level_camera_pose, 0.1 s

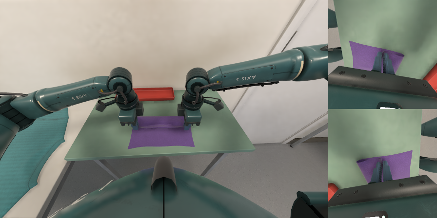R 94 371 273, 0 100 0, 2 0 -100, 6. L -117 369 273, 2 100 1, -3 0 100, 7. Base. Head 0 45. Camera 389, 0 70 71, 100 0 0
R524593318500600500502500400006 L471592318502600501497500600007 B500500500 E500500

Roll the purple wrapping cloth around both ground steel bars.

R524590318500600500502500400012 L471590318501600501497499600012
